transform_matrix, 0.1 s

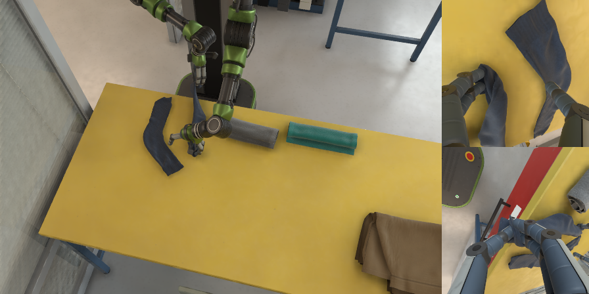R 271 41 852, 42 6 -91, 73 57 37, 0, tips 0 -7 146, 12 5 147, -12 5 148. L 587 64 839, 4 -37 -93, 8 -93 37, 95, tips 0 56 146, 12 -56 147, -12 -56 147. Base. Camera 1323 444 2328, -45 -14 -88, -24 97 -3
right matrix: -0.543 0.729 0.417 0.271 0.816 0.575 0.059 0.041 -0.196 0.372 -0.907 0.852; gripper: 0.000; thumb: 0.000 -0.007 0.146; index: 0.012 0.005 0.147; middle: -0.012 0.005 0.148
left matrix: 0.996 0.081 0.037 0.587 0.089 -0.926 -0.367 0.064 0.005 0.369 -0.929 0.839; gripper: 0.095; thumb: 0.000 0.056 0.146; index: 0.012 -0.056 0.147; middle: -0.012 -0.056 0.147
base: 0.000 0.000 0.000

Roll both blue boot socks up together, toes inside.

right matrix: -0.543 0.729 0.417 0.271 0.816 0.575 0.059 0.041 -0.196 0.372 -0.907 0.851; thumb: 0.000 0.012 0.137; index: 0.012 -0.010 0.140; middle: -0.012 -0.012 0.140
left matrix: 0.996 0.081 0.037 0.587 0.089 -0.926 -0.368 0.065 0.005 0.369 -0.929 0.839; gripper: 0.093; thumb: 0.000 0.053 0.146; index: 0.012 -0.053 0.146; middle: -0.012 -0.052 0.147
